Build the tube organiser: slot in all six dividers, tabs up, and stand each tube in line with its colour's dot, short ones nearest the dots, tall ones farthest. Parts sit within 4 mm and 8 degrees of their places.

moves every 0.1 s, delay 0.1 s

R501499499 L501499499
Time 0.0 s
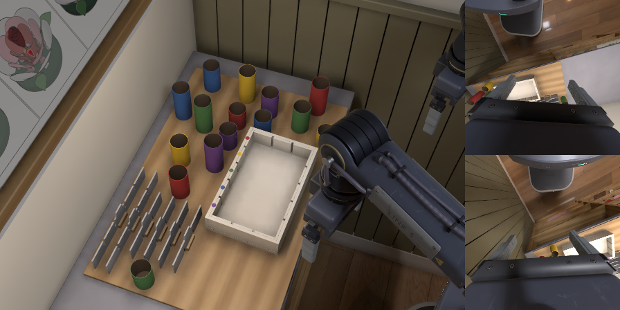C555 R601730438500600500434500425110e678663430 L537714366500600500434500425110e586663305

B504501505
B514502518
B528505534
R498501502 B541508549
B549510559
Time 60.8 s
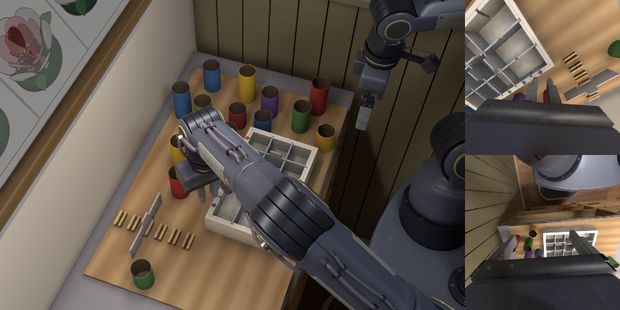C555 R565733446500600500465500406110e644668450 L481775418500600500407500462017e518686355

L475501492500518500500
L476501493500518500500
L476500493500518500500
L476500492500518501500
L475501492500518501500
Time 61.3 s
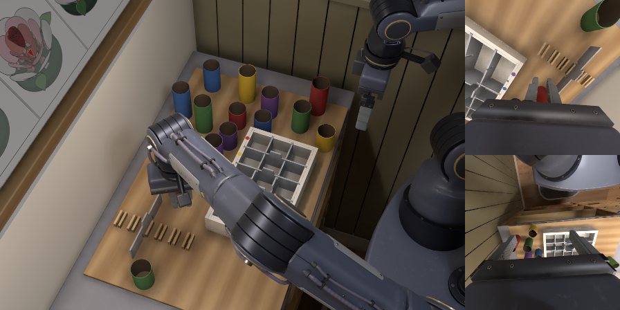C555 R565733445500600500465500406110e644668450 L468776415500600500400500492017e511693353

L475501492500519500500
L475501493500519500500
L476501493501518500500
L478501493501516501500
L482500494500513501500
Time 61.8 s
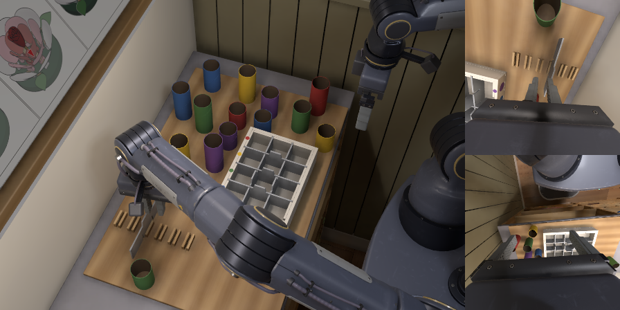C555 R565733445500600500465500406110e644668450 L454777411500600501404500527017e506701353

L487499496500510501500
L493500498500506500500
L497500498
hold
hold
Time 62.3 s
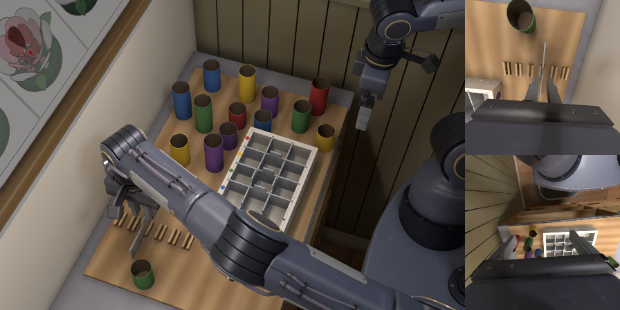C555 R565733445500600500465500406110e644669450 L451777410500600500406500535017e504704354

hold
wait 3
L502508499
L502517499
L501522498
L501521499
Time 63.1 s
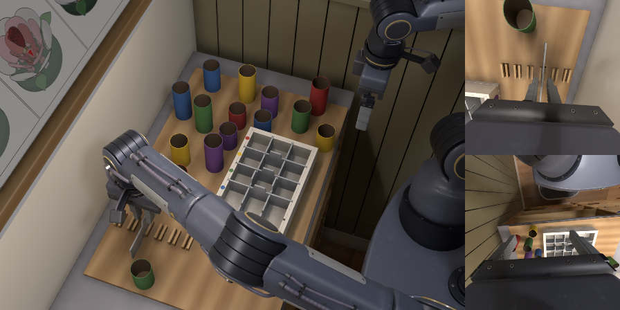C555 R565733445500600500465500406110e644668450 L451784410500600500406500535017e504706354

L501515499
L501509499
hold
hold
L501499499500500500483
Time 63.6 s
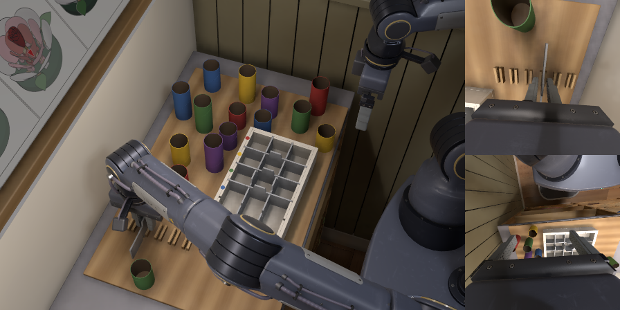C555 R565733445500600500465500406110e644668450 L451788410500600500406500535017e503708354

hold
hold
hold
hold
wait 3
L501492500
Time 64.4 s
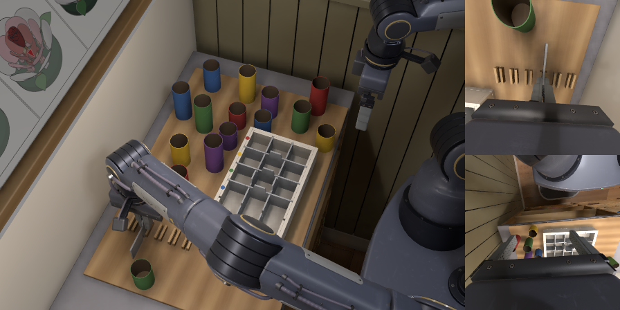C555 R565733445500600500465500406110e644668450 L451788410500600500406500535002e503708354

L501483500
L501471499
L501463499
L503457500500498500500
L507460500500495500500
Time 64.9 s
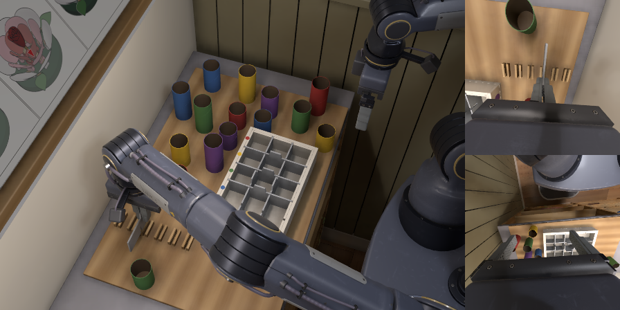C555 R565733445500600500465500406110e644669450 L452773410500600500406500534002e506702354

L513470500500491500500
L519482501501487500500
L523493501501483500500e508485490
L525499501501482499500
L524501502501482499500
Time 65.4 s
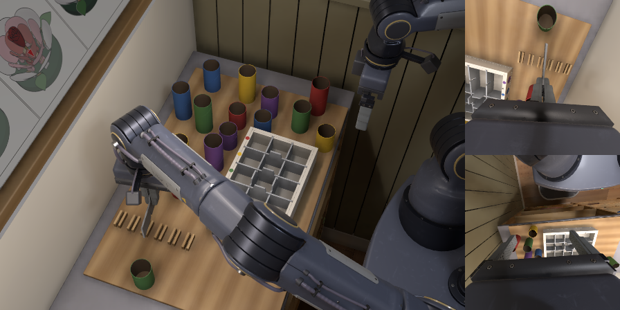C555 R565733445500600500465500406110e644669450 L462764411500600502400500509002e511693350

L524501502502481500500
L525501502501481500500
L525501501501482500500
L525501502501482500500
L524501501501482500500
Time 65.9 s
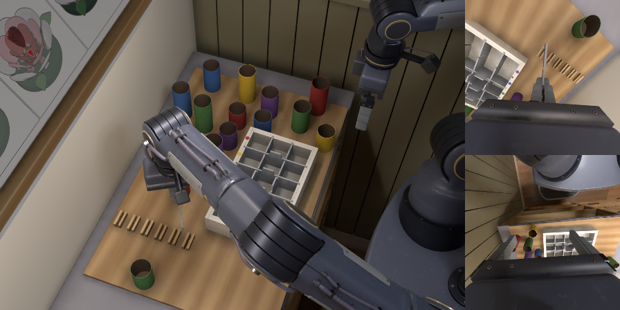C555 R565733445500600500465500406110e644669450 L473765412499600503403499478002e517685347

L524501501501481500500
L525501501502481500500
L525500502502482501500
L524500502501482501500
L525501502501481500500
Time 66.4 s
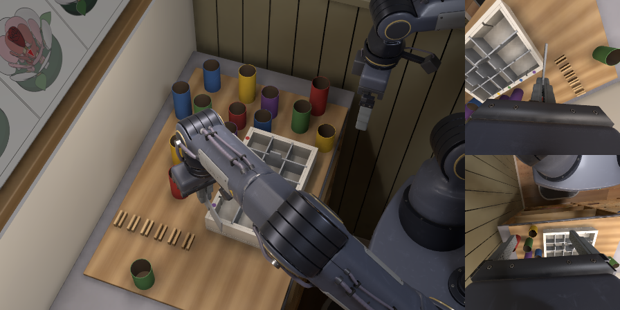C555 R565733445500600500465500406110e644669450 L486766413496600505416500446002e525678346

L524501501501482500500
L524501501501482501500
L524501501501481501500
L525501501500481500500
L524502501500482500500
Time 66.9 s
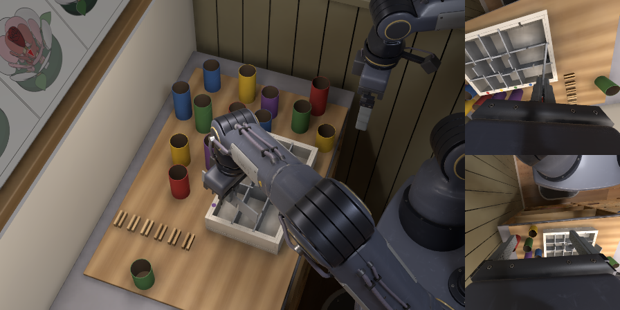C555 R565733445500600500465500406110e643669450 L500767414493600504443500418002e533673348

L521505501501484501500
L517508500501487501500
L512510500500491501500
L507510499500496500500
L503506499
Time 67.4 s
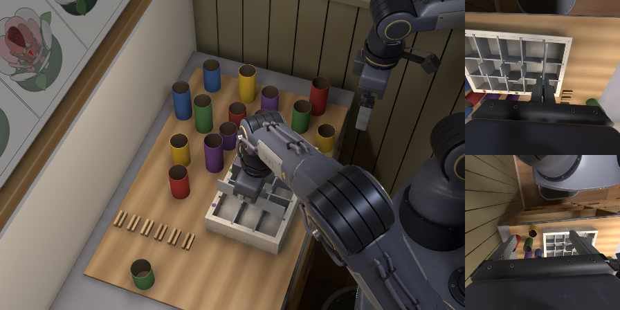C555 R565733446500600500465500406110e643669450 L508772415491600503461500408002e537671351

L501502499500500500500
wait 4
L501499499
hold
hold
hold
L500500500
L500502500
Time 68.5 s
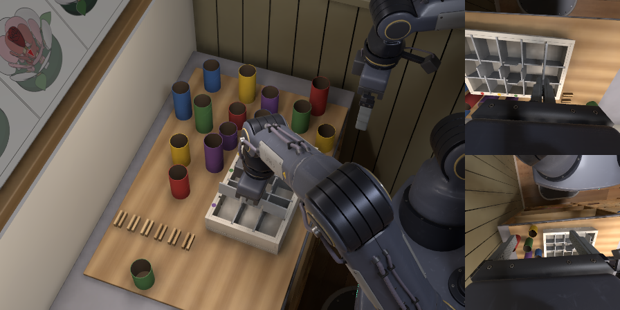C555 R565733446500600500465500406110e643669450 L508772415491600503461500408002e536671351

L500504499
L501504499
L502504499
L502505498
L501505498500499499500
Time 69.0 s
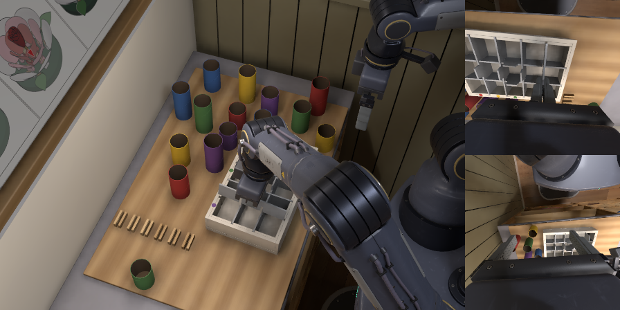C555 R565733446500600500465500406110e643669450 L508775415491600503461500408002e536672352

L500505499499499497500
L500505500499500496500
L500505500499500496500
L500504500499500497500
L500504500498500497500
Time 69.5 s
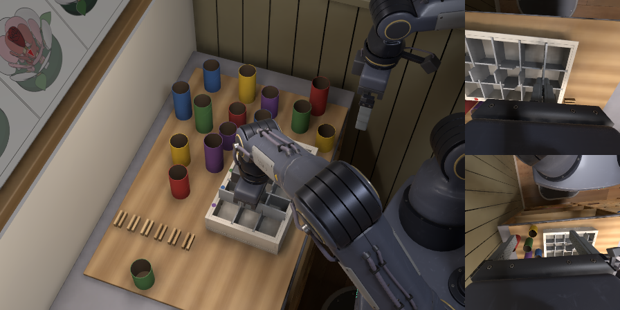C555 R565733445500600500465500406110e643669450 L508778415497600501462500408002e532674354

L500505499499500498500
L500505499
L500505499
L500505499500500500500
L500505499
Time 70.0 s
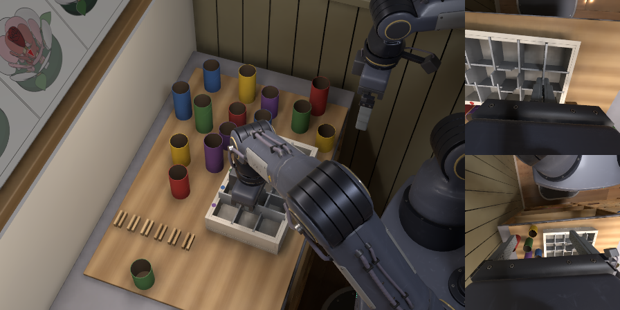C555 R565733445500600500465500406110e643669450 L508781415499600500461500408002e531676356

L500505499
L500505500
L500505500
L500505500
L500506499500500500515
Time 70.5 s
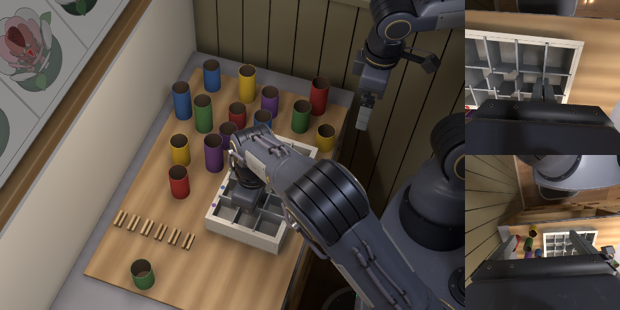C555 R565733445500600500465500406110e643669450 L508784415500600500461500408002e530677357

hold
hold
hold
hold
L501500499
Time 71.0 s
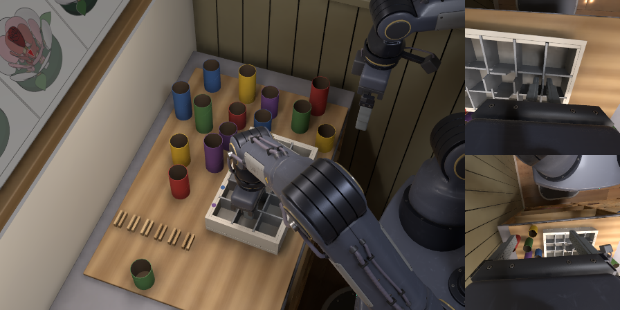C555 R565733446500600500465500406110e643669450 L507785415500600500461500408017e529678358

hold
hold
L501487499
L500476499500500500536
L499473498
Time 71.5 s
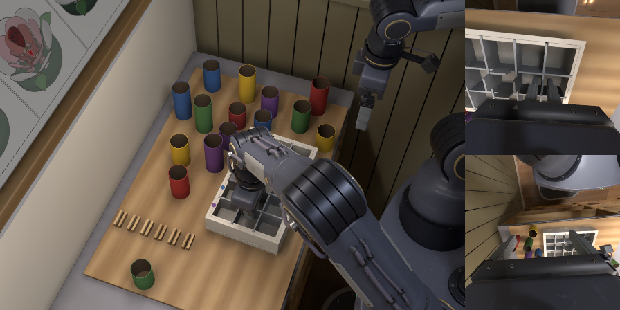C555 R565733446500600500465500406110e643669450 L507780415500600500462500408017e531676356

L495477496
L484485489500501500500
L472494481
L463500475500501500500
L457501472500501500500
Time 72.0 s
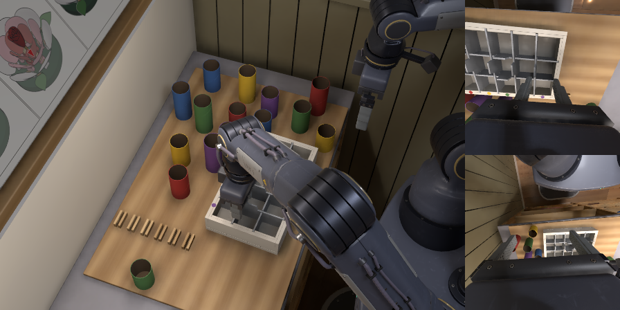C555 R565733446500600500465500406110e643669450 L499774410500600500461500408053e529675349

L455501470500502500500
L456501470
L457501471500501501500
L456501472500501501500
L455501472500502500500
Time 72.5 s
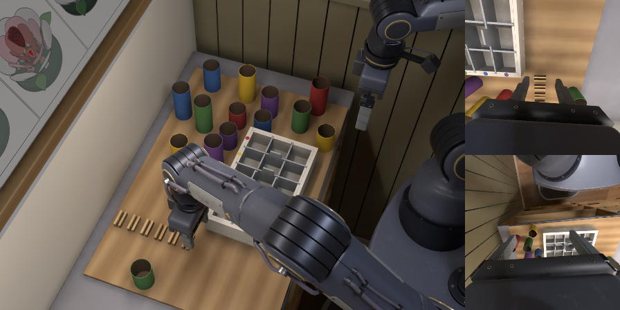C555 R565733445500600500465500406110e644669450 L472775393500600500458500409053e520681342

L457501472
L461501474500501501500e482516490
L468501478500501501500
L480500486
L488500492
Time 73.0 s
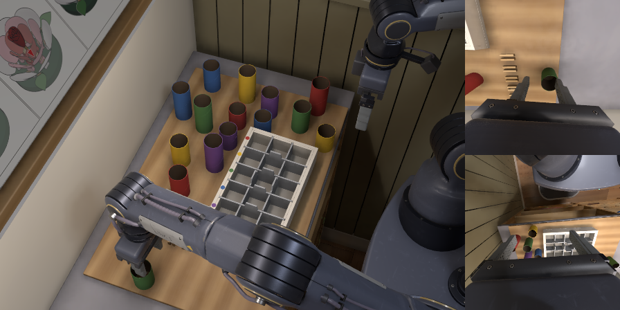C555 R565733445500600500465500406110e644669450 L453776381500600500456500410053e512688338

L495500496
hold
hold
hold
hold
L501508500
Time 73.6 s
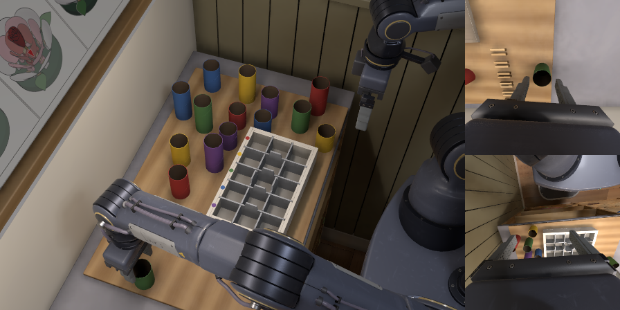C555 R565733445500600500465500406110e644669450 L452776380500600500456500410053e512689338

L501516500
L501517499
L501511499
L501506499
hold
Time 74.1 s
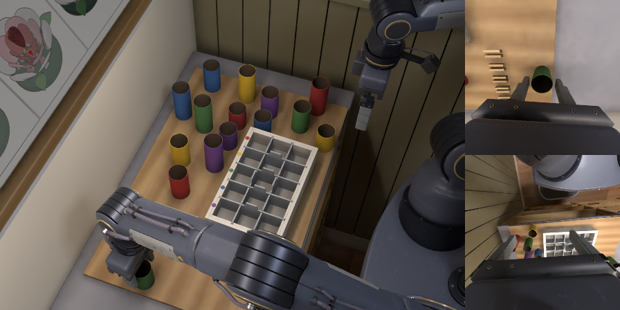C555 R565733445500600500465500406110e644669450 L452783380500600500456500410053e510691339

hold
L501499500500500500482
hold
hold
hold
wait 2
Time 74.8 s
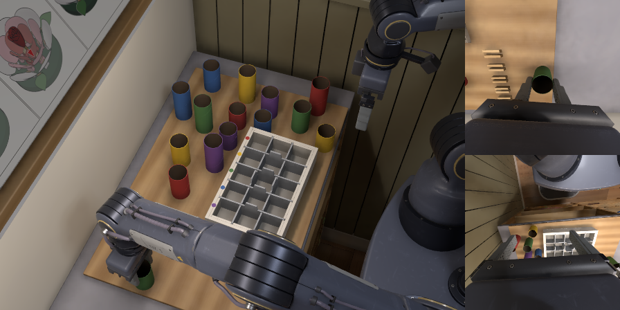C555 R565733445500600500465500406110e644669450 L452783380500600500456500410040e510691339

hold
L501499500500500500494
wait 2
L502488501
L506477505
L516476516
L527481528
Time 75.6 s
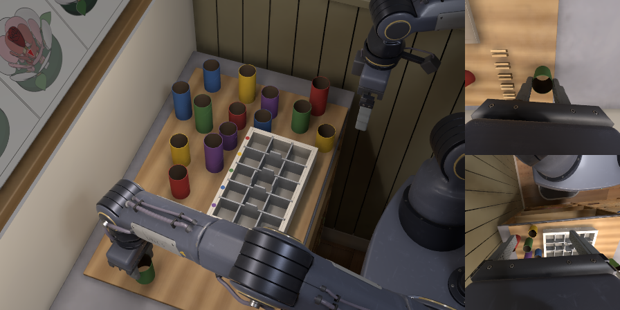C555 R565733445500600500465500406110e644669450 L456775385500600500456500410040e513688339

L534485536
L536487538
L537487539
L537488539
L537488539
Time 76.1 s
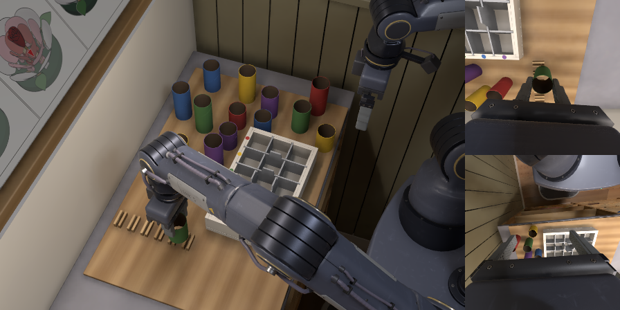C555 R565733445500600500465500406110e644669450 L475768406500600500456500410040e521681348

L538488541
L537488539
L537488539
L538487540
L536489538
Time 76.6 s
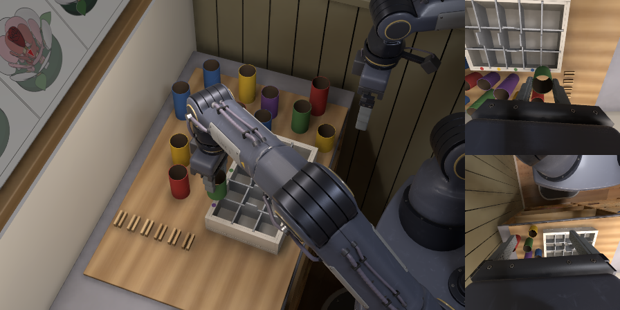C555 R565733445500600500465500406110e643669450 L495762428500600499456499410040e528679360

L530496531
L521504522
L512509512
L505510503
L501507499
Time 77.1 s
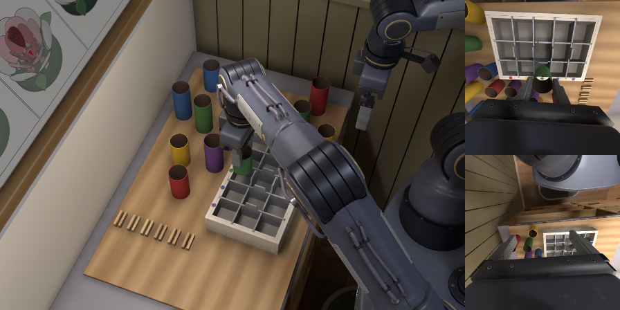C555 R565733446500600500465500406110e643669450 L503765437500600500456500410040e531681368

hold
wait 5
L501500499
L501503499501500500500
L501505499
L501505499
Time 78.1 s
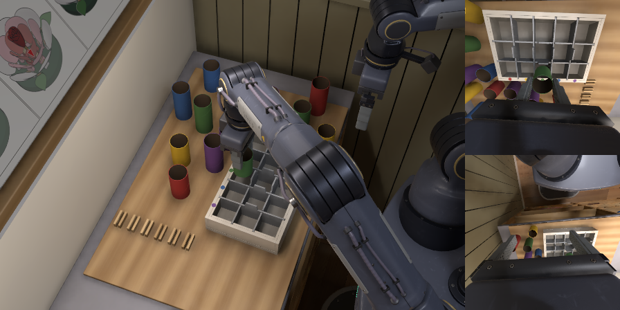C555 R565733446500600500465500406110e644669450 L503766437500600500456500410040e531681368

L501505498
L500505498
L500505499
L501505499
L501505499
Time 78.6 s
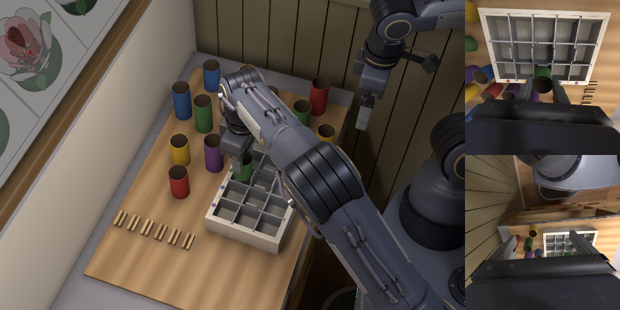C555 R565733446500600500465500406110e643669450 L503769437500600500456500410040e530682368

L500505499
L500505499
L501505499
L501505499
L501505499
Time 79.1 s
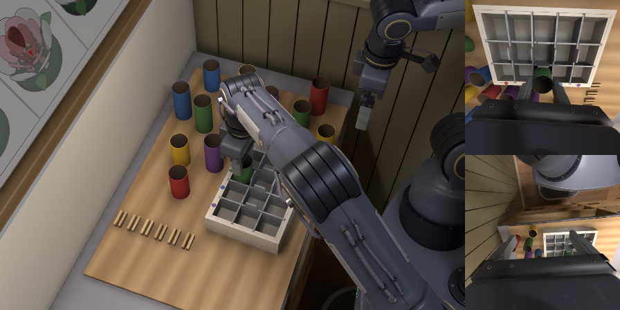C555 R565733446500600500465500406110e644669450 L503773437500600500456500410040e530683369

L501505499
L501504499
L500505499
L500505499
L501505499
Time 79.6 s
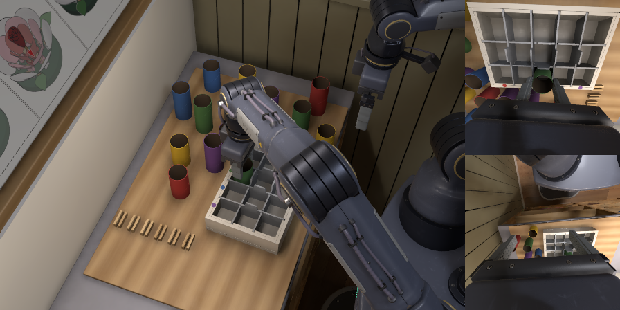C555 R565733446500600500465500406110e644669450 L503776437500600500456500410040e529684370

L501504499
L501505499
L500505499
L500505499
L501504499
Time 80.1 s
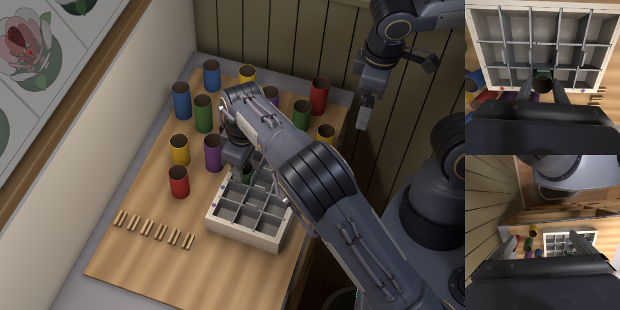C555 R565733446500600500465500406110e644669450 L503779437500600500456500410040e529685371

L501503498500500500510e496503499
hold
hold
L501500499
hold
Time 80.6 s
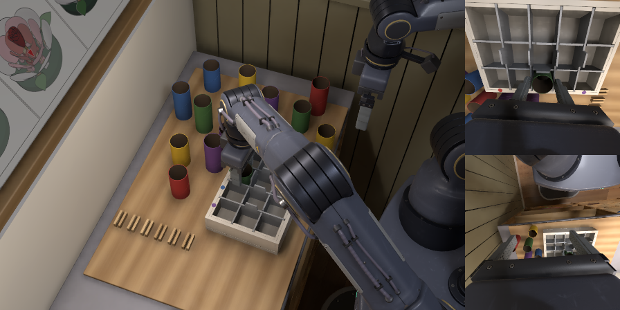C555 R565733446500600500465500406110e644669450 L503780437500600500456500410050e528686370

hold
hold
L500488500
L499476504501500501503
L496466515501500502500
L493464525501500504500
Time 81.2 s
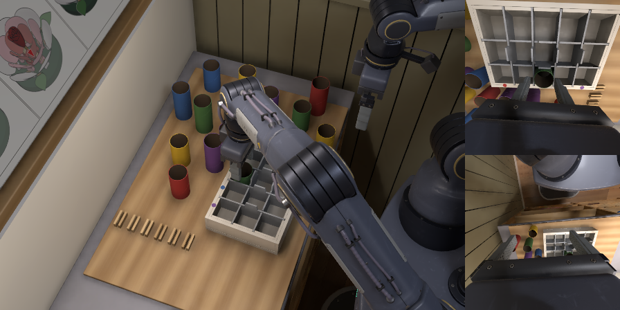C555 R565733445500600500465500406110e644669450 L502769441498600501456500410053e529684370

L492473531502501504500
L492483531502500504500
L493492526502500504500
L494496523502500504500
L492503528502500504500
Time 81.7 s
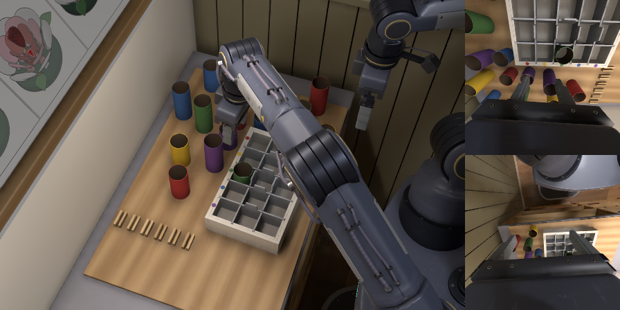C555 R565733446500600500465500406110e643669450 L498763456491599504456500410053e532691381

L490511533502500505500
L492522528502500504500
L495528518502500503500
L498524507
L500515501
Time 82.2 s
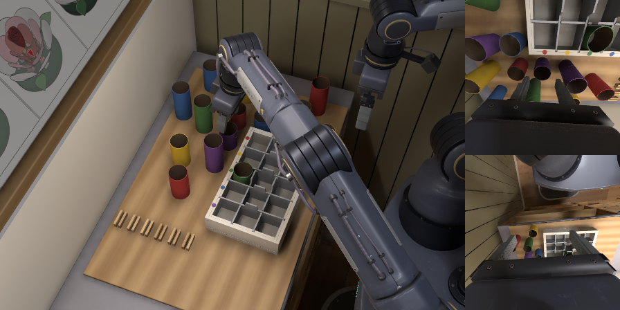C555 R565733446500600500465500406110e644669450 L495774467486599506456500410053e533704392

L500507499
hold
hold
hold
L501508499
L501516499
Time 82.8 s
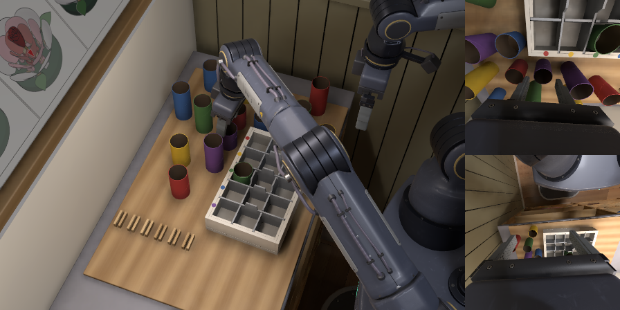C555 R565733446500600500465500406110e644669450 L494776468486599507456500410053e532704392

L501517498
L501511498
L500505499
hold
hold
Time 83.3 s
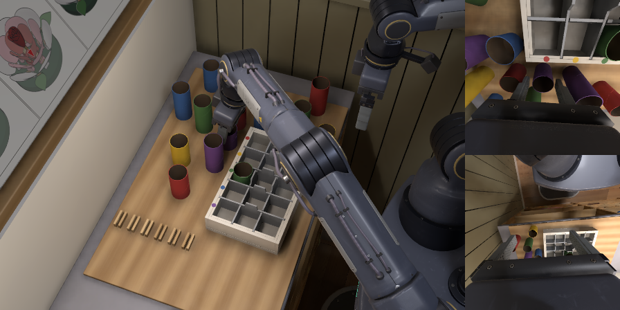C555 R565733446500600500465500406110e644669450 L494783467486599507456500410053e532706393

L501498499500500500483
hold
L501499499
hold
hold
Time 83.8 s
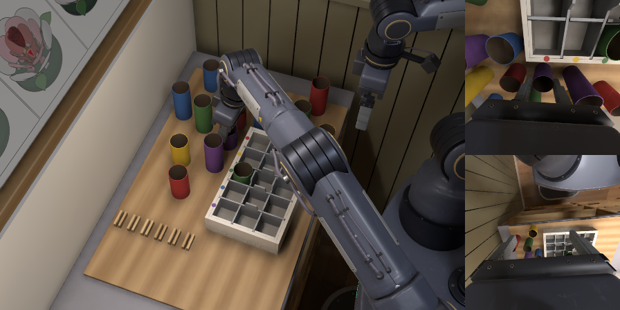C555 R565733446500600500465500406110e644669450 L495782468486599507456500410040e532706393

hold
hold
L501499498500500500494
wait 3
L500488499
L500475499
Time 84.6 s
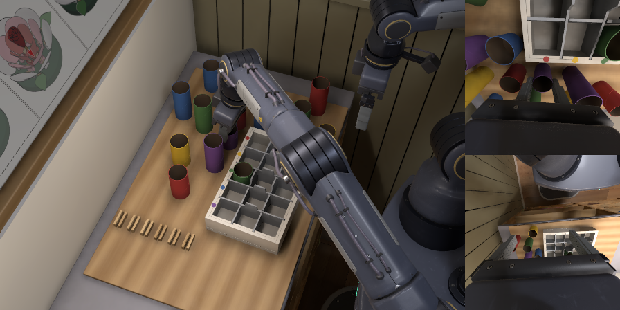C555 R565733446500600500465500406110e644669450 L495781467486599506456499410039e532706393

L501461498
L501454495
L500451486
L500457476
L500467464
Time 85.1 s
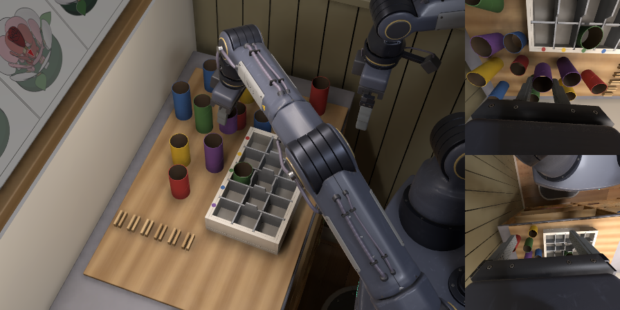C555 R565733446500600500465500406110e644669450 L494760464486599507456500410039e534695386

L500479455500500500500
L500489454
L500497460e496478465
L500501470
L500502475
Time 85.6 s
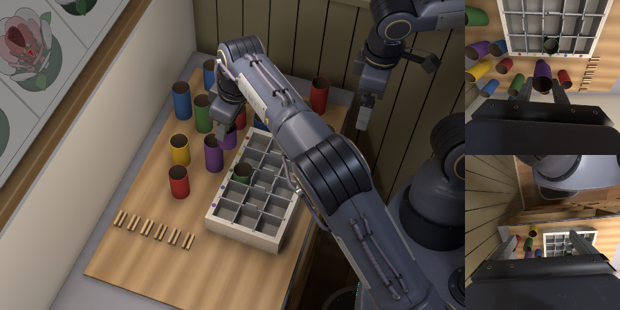C555 R565733446500600500465500406110e643669450 L494753443486599507456500410039e533679367

L500504471
L500507462
L500512456
L500518454
L500522463
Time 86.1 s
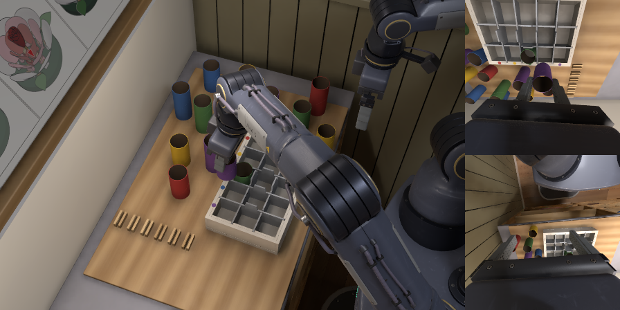C555 R565733445500600500465500406110e643669450 L494758424486599507455500410039e534673352

L500525473
L501520486
L501514494
hold
L501501499
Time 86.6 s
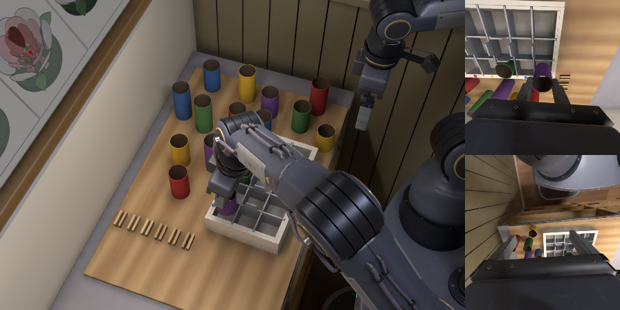C555 R565733446500600500465500406110e643669450 L494768414486599507456500410039e533672349

hold
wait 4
L500500500
L499500500
L499501500
L500502499
